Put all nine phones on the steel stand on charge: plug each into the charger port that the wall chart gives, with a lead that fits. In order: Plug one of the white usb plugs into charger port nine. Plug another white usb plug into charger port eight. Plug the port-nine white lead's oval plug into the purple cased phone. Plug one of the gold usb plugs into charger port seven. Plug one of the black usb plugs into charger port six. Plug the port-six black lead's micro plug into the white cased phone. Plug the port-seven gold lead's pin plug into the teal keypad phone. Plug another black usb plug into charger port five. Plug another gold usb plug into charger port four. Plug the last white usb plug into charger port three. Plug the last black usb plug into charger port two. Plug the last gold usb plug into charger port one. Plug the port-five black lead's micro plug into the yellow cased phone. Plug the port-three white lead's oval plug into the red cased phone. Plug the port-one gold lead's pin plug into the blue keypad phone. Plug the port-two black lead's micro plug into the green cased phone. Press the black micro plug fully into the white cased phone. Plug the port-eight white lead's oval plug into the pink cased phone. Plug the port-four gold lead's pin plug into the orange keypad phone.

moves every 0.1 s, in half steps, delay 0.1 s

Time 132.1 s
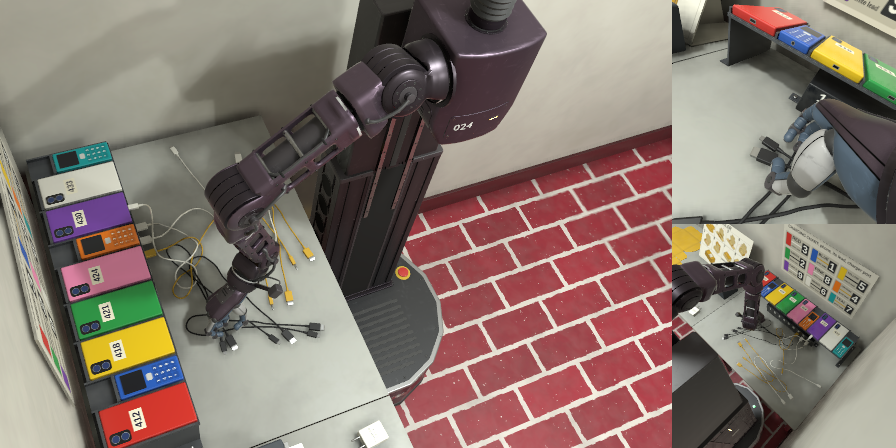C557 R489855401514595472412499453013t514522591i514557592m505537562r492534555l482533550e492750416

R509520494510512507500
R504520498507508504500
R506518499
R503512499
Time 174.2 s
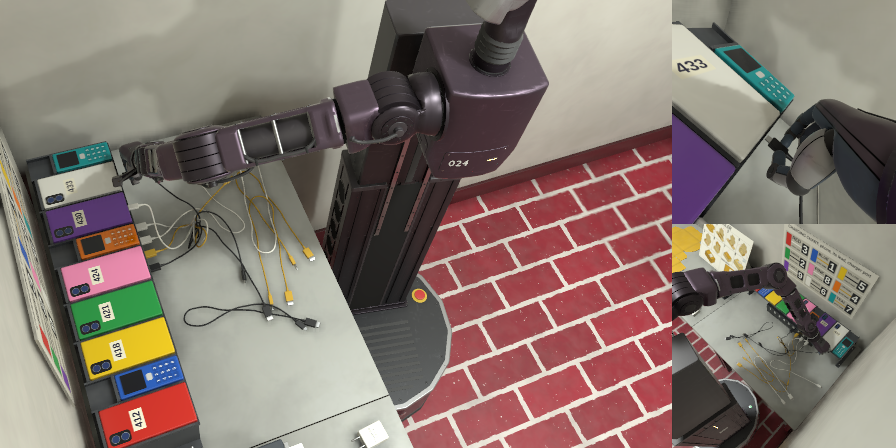C557 R429838484489599500450495587001t517529591i515548592m505538553r492536547l482535542e477745432

R497498497
R498498495501500503500
R498498495501502503500t499506497i501493496
Rt500507497
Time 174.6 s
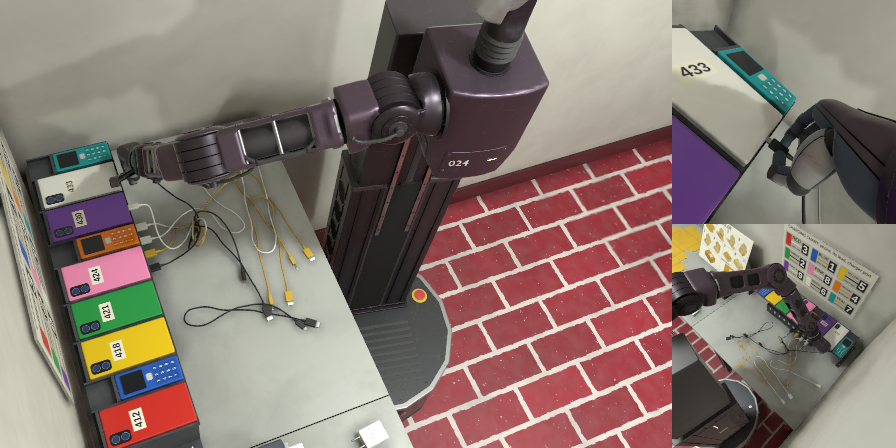C557 R428838483488599500450494587001t516529591i515548592m505538553r492536547l482535542e477746432

Rt500508497i502491495
Rt501509496i502490494
Rt501510495i502489493
Rt502511494i503488492
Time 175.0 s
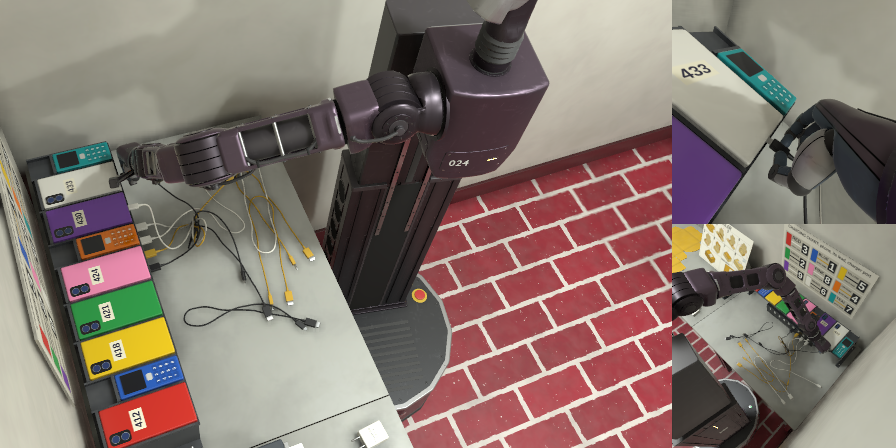C557 R427838483488599500451494587001t515529590i515548592m505538553r492536547l482535542e477746432

R499498497t502517490i503483488
R496498494500502500500t503518489i502482486
R496498494i504482487
R494498493500502500500
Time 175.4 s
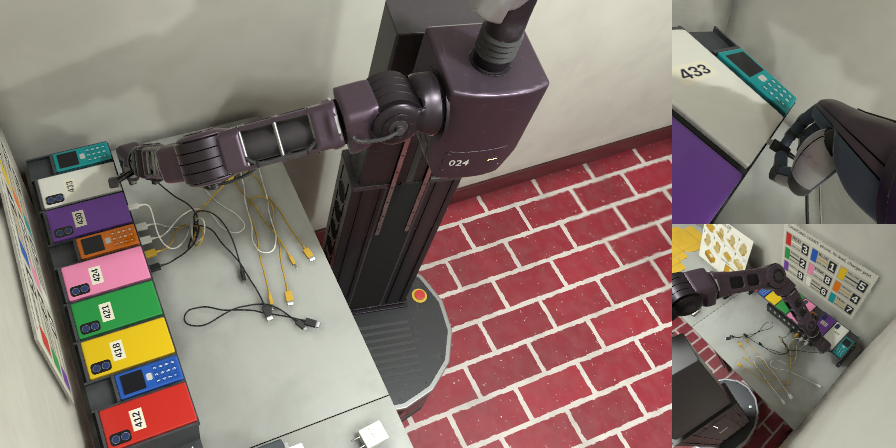C557 R427838483488599500452494587001t514529590i515547591m505538553r492536547l482535542e477746432

R492498492500502500500i504483488
hold
hold
R492498492499500502500
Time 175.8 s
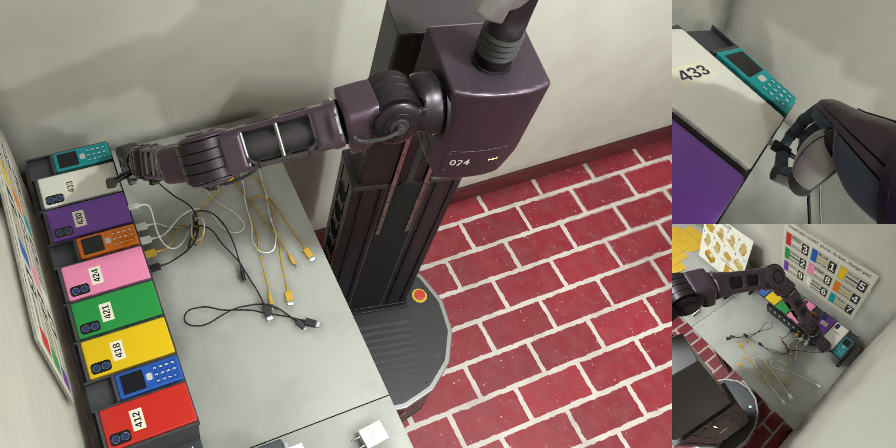C557 R427838483489599501453494588000t514530590i515547591m505538553r492536547l482535542e478747432

R490498492499502502500
R489498489
hold
hold
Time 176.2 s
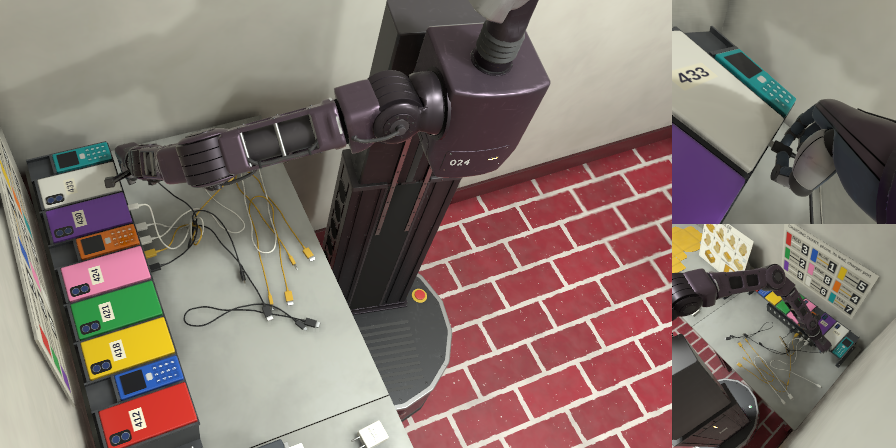C557 R427838483489599501454494589000t513530590i515548591m505538553r492536547l482535542e478747432

R491500485500506500500
R489500485500512500500
R489500485e499502502
R486500486e497500507
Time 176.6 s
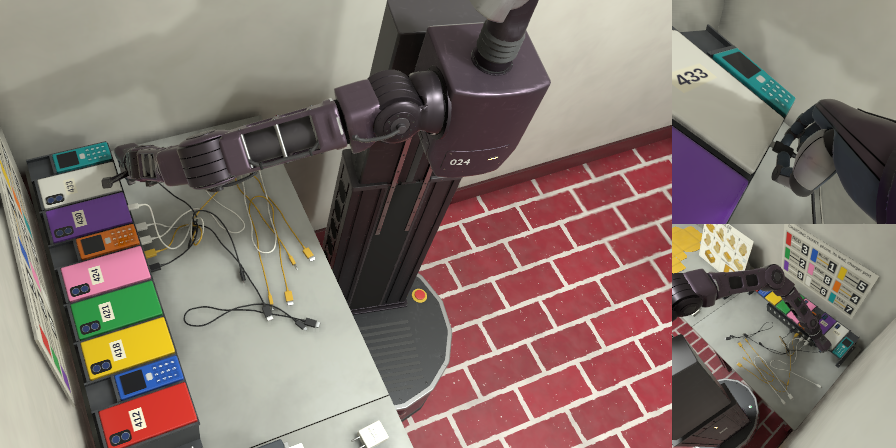C557 R426837483489599501458494591000t512530590i515548591m505538553r492536547l482535542e478748431

R488500486499500502500
hold
R492500488
hold
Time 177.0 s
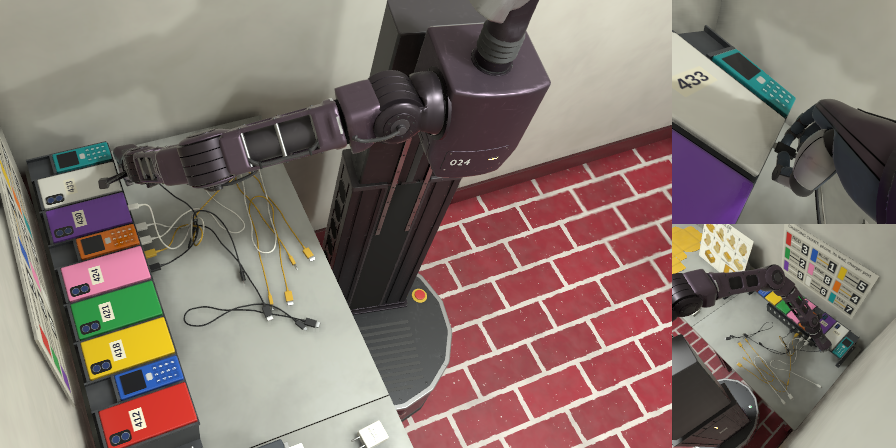C557 R426838482489599501460494591000t512530590i515548592m505538553r492536547l482535542e478748431

hold
R499498493t504509496i502490495
R504498495t499500500i500499500
R504498495t500498500i500502500
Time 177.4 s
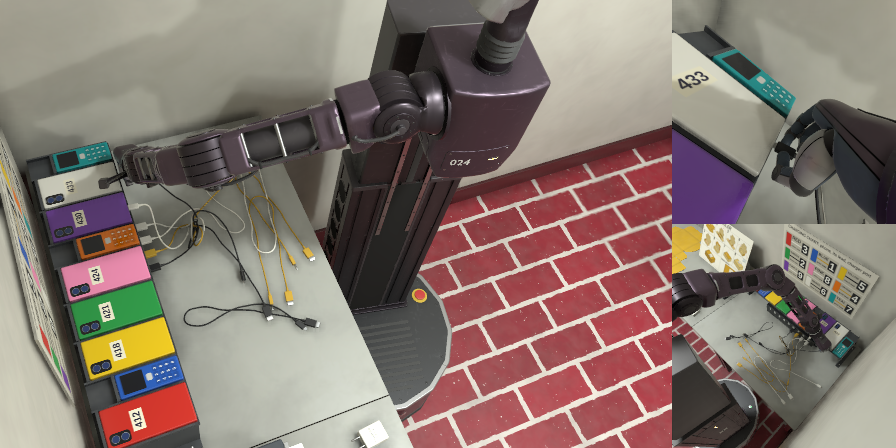C557 R426837482489599501460494591000t513530590i515548592m505538553r492536547l482535542e478747431

R503498493t499496500i499503499
Rt500496500i500503499
R507498499499500502500
R515500506493500512500t500499500
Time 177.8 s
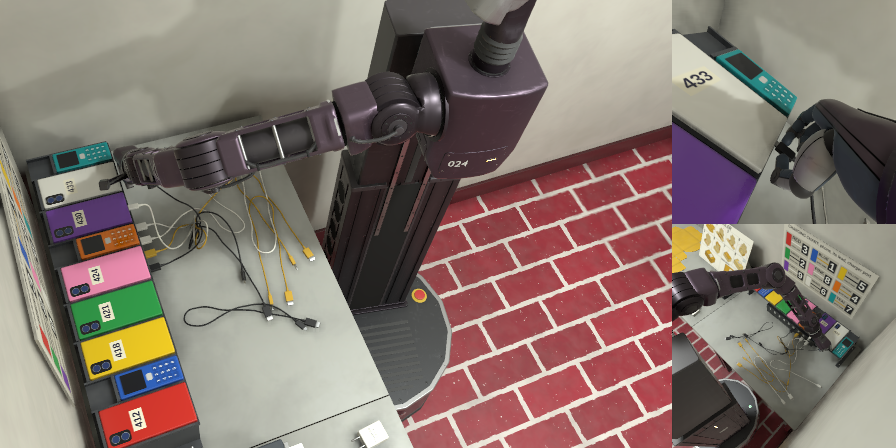C557 R426838481488599501459494591006t512527590i515552592m505538553r492536547l482535542e478747431

R521502511486500522500t501500500i500501500m500499502r500500501l500500501
R521502513483500525500m500499505r500498503l500499503
R518502510483502525500t502500500l500499502
R514500508483502525500m500500504r500498503e497504518
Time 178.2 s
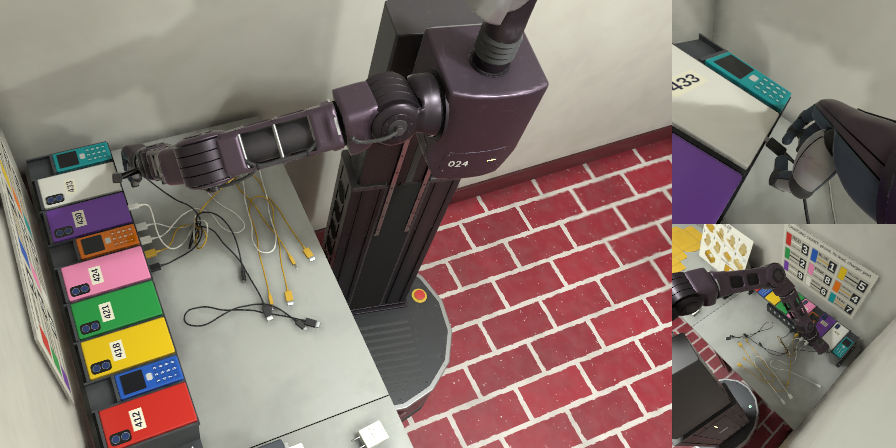C557 R428838483476597493460497592007t513525590i515554592m505537555r492536548l482535543e477747431

R512502507485500524500r500500502l500500501e499506519
R507498505491500516500r500500502
Rl500500501
Rl500500501
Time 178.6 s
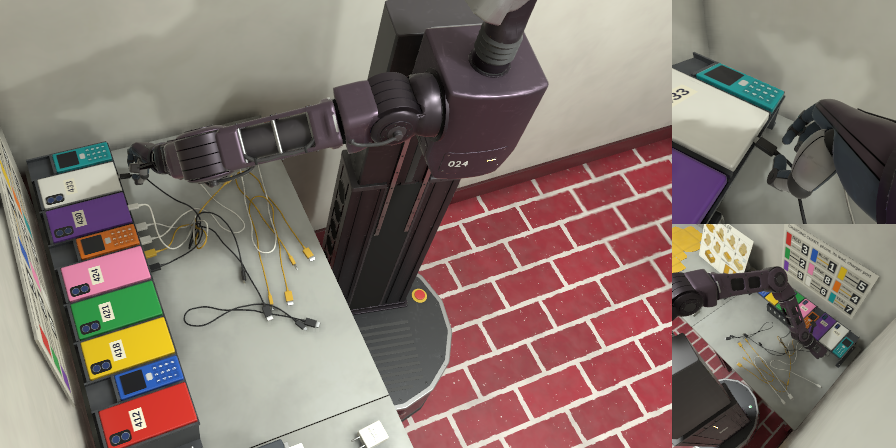C557 R430838485462591484461500592007t514525590i515554592m505537558r492534551l481534545e477747434

hold
hold
R503500499499500502500t500504501i500495500m500500504r500499504l501498504
hold
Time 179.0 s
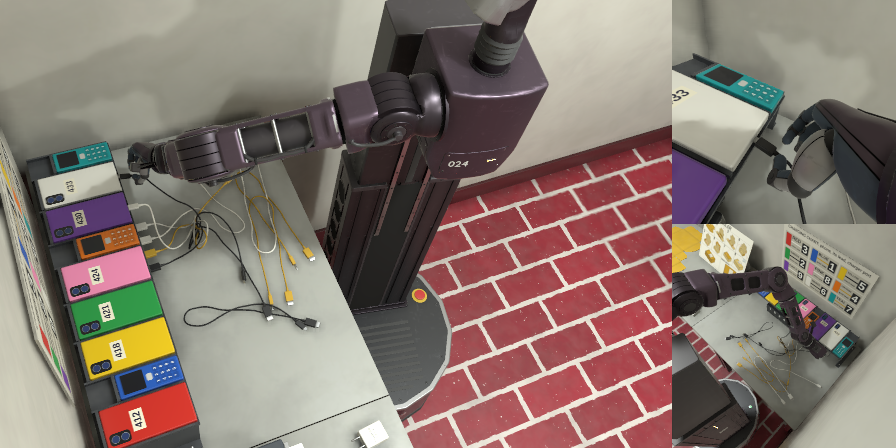C557 R430838485461591483461500592007t514525590i515554592m505537559r492534552l481534546e477747434

Ri501495500r500500503l501499503
Rt501498500i501495500
Ri501495500
Ri500495500
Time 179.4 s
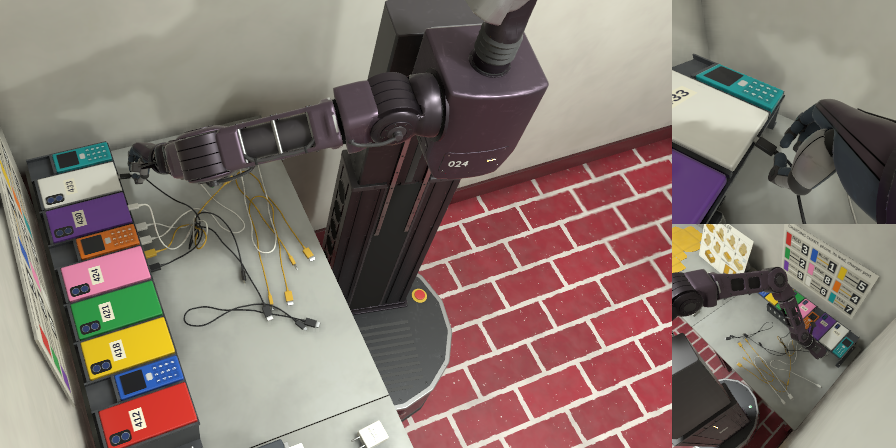C557 R430838485461590483461500592002t514527591i516547592m505537562r492534556l482533550e477748435

Rt500501499i500499499
Rt500506498i500497498m500500499r500500499l500500499
Rt499506500i500498500m499500500r499500500l500500501
Rt500505500r499500500
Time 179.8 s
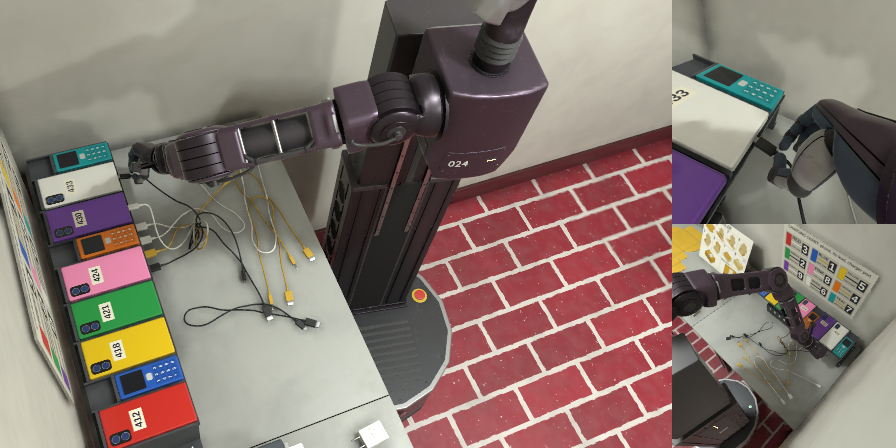C557 R430839485461590483461500592000t515528590i516544591m505537562r492534555l482533549e477748435

Rt500501500i500500501r500500501l500500501
Rt501503497i501497497m500500499r500500498l500500498
Rt501506496i501494495m501500497
Rt501507496l501500498
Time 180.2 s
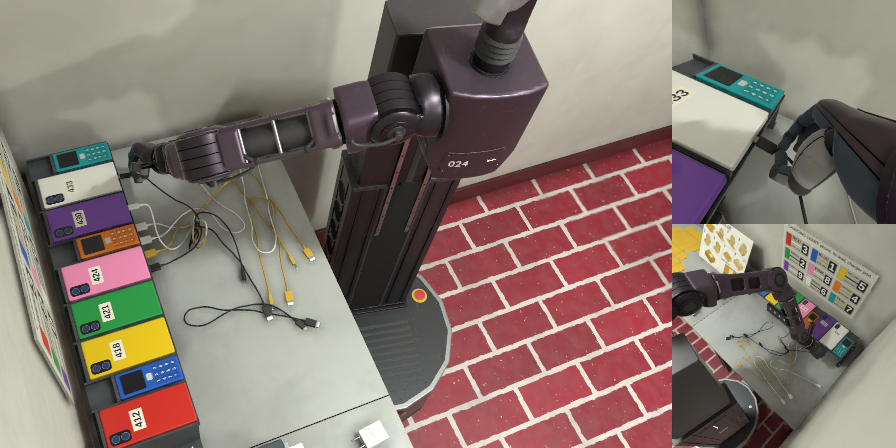C557 R430839485461590483461500592000t515530590i516543591m505537562r491534555l482533549e477748435

R501498498t501509496i502492496m500500497r500500498l501501498
R497498497m500500497r500500498
R494498493r500500498l500500498
R492498492m500500497r500500498l500500498
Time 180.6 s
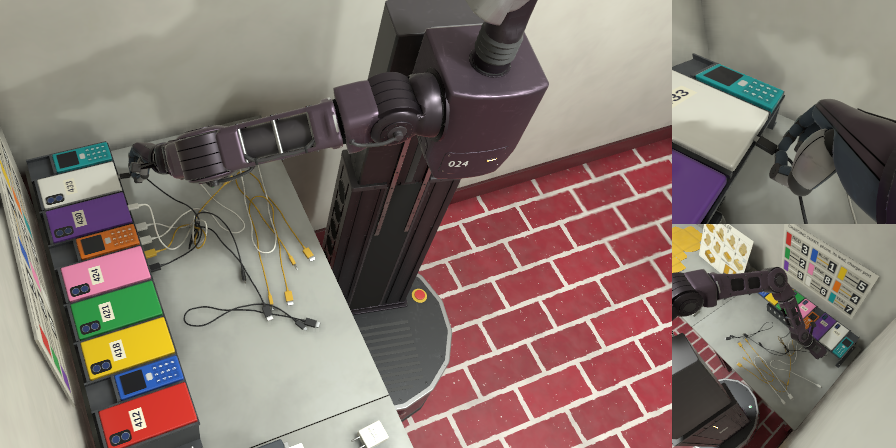C557 R430839485461591483461500592000t514530590i516543592m505537558r491534552l482534547e477748435

R489498491e498496506
R489498491m500500498r500500498l500500498
R487496490m500500498r500500498
R485498489
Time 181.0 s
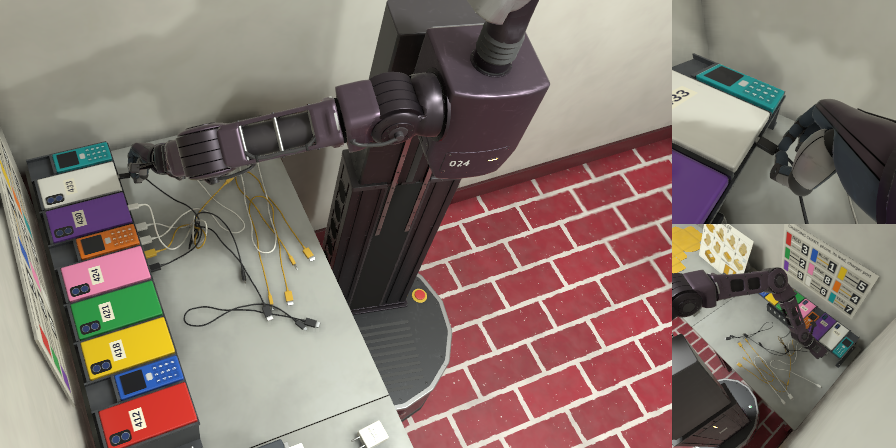C557 R429839484461591484461500592000t514530590i516543592m506537555r491534550l482533545e477747435

R485498489m500501498r500501498l500501499
hold
R485498489
hold
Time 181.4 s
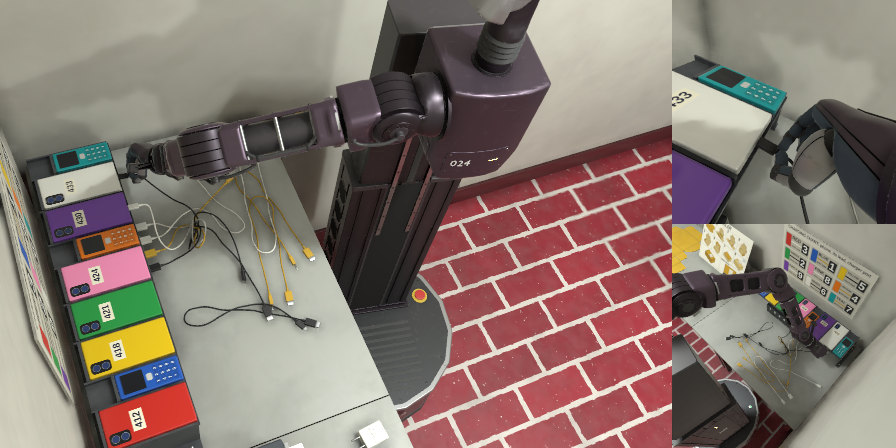C557 R429838484461591484461500592000t514530590i516543592m506538553r492534548l482534544e477747435

hold
R496498494t501507497i501494497r500501499l500501499
R503500499t501502499i501498499l500500499
Rt500499500i500501500r500499500l500500501
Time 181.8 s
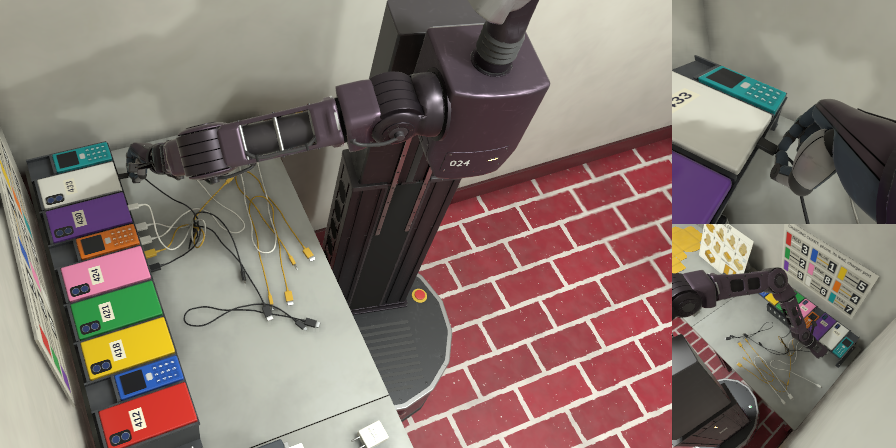C557 R429838484461590483461500592000t514530590i516543592m506538553r492535548l481535543e477747435

Rt500496500i500503500r500499501l500499501
Rt500494500i499506500
R503498499i498511500m500499504r500500502l501499502
R506496500t500499500i498511500m500500505r500500505l501498503
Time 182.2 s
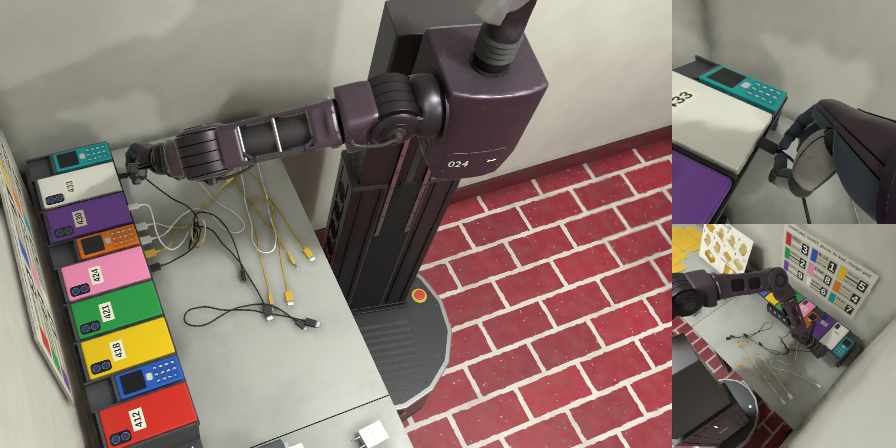C557 R428838484461590483461500592003t514526590i516547591m506538553r492534548l481534544e477747435

R512492503i499506500m500500505l501499505
R520486504t501501500i500501500m500500505r500500502
R528482510i500498500m500499504r500500502
R539474514m500499504r500500502l500500501
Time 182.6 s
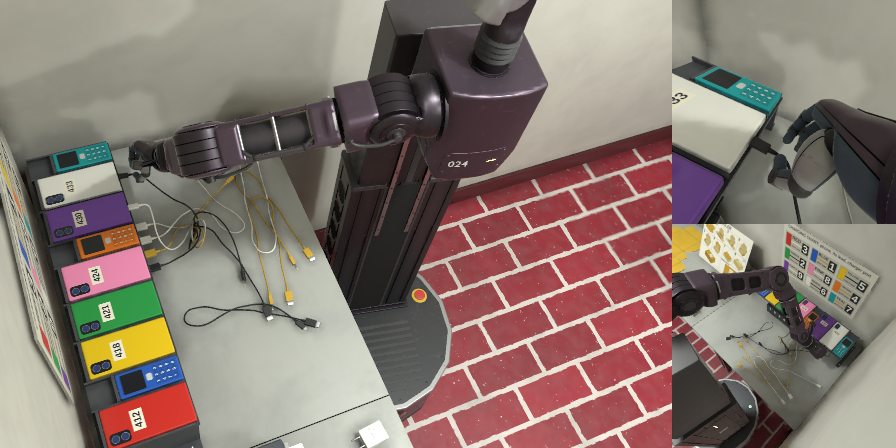C557 R431837485461590483461500592007t514526590i515555591m506537559r492534553l482533549e476746435

R547468518l500500501
R542468513r500500502
R531476509r500500501
R517486505
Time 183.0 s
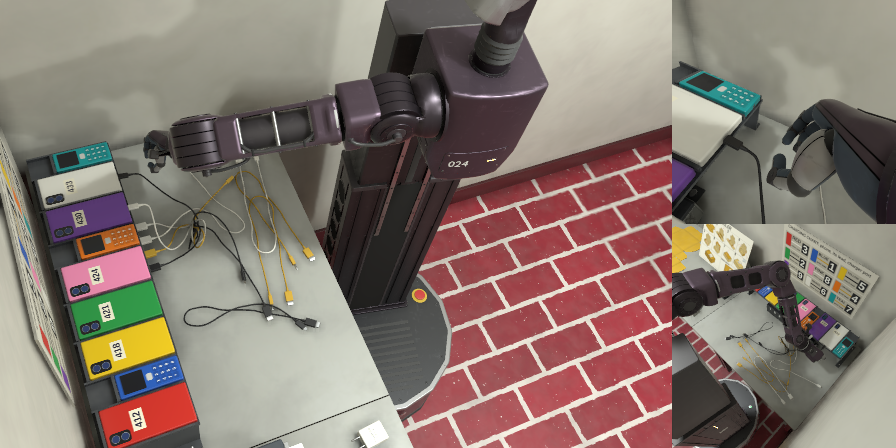C557 R439831488461590483461500592006t515526590i515553591m506536562r492534555l482533550e475741435

hold
hold
hold
R514502482500508500500
R526504463500516500500
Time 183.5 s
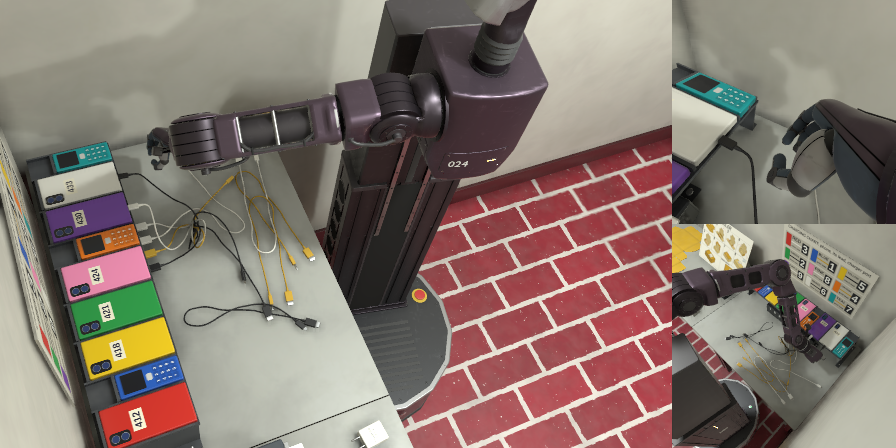C557 R440830489461590483461500592006t515526590i515553591m506536562r492534555l482533550e475740435

R535506447500526500500
R538508440500534500500
R541508439500538500500
R541508439500540500500
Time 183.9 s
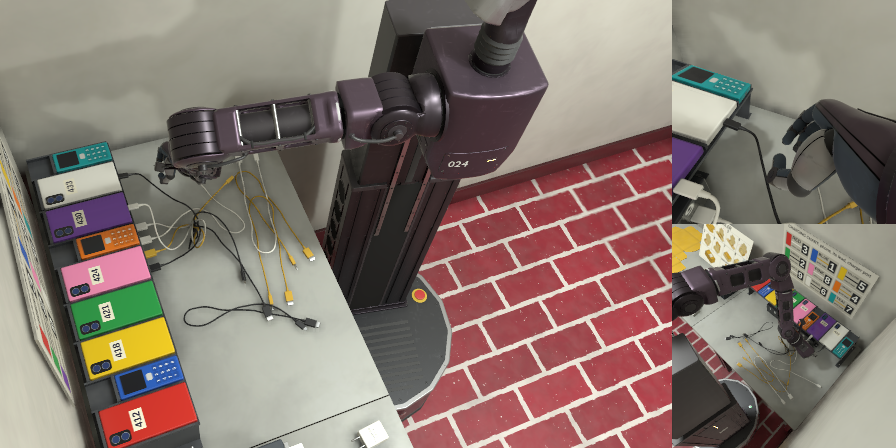C557 R446831480458590490477500597006t515526590i515553591m506536562r492534555l482533550e474734432

R541508439500540500500
R541508439500540500500
R541508439500538500500
R540508441500538500500
